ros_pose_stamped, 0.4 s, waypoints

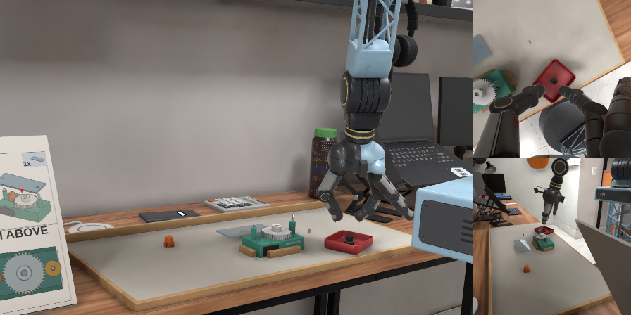R 520 -151 100, 20 -23 -95, -67 -74 4, 26, tips 0 -25 176, 30 122 160, 0 24 178, -30 122 159. Base. Camera -203 962 422, 68 -71 -16, -72 -70 5
pose: {position: {x: 0.5202, y: -0.1514, z: 0.0995}, orientation: {x: 0.924, y: -0.351, z: 0.134, w: 0.073}}
gripper: {position: 0.0257}
thumb: {thumb_x: 0.0000, thumb_y: -0.0254, thumb_z: 0.1757}
index: {index_x: 0.0303, index_y: 0.1217, index_z: 0.1597}
middle: {middle_x: 0.0000, middle_y: 0.0235, middle_z: 0.1779}
ring: {ring_x: -0.0303, ring_y: 0.1220, ring_z: 0.1595}
base: {forward: 0.0000, left: 0.0000, turn_left: 0.000}

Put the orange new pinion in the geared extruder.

pose: {position: {x: 0.5494, y: -0.1175, z: 0.1244}, orientation: {x: 0.906, y: -0.400, z: 0.116, w: 0.069}}
gripper: {position: 0.0264}
thumb: {thumb_x: 0.0000, thumb_y: -0.0264, thumb_z: 0.1756}
index: {index_x: 0.0303, index_y: 0.1262, index_z: 0.1552}
middle: {middle_x: 0.0000, middle_y: 0.0238, middle_z: 0.1778}
ring: {ring_x: -0.0303, ring_y: 0.1258, ring_z: 0.1558}
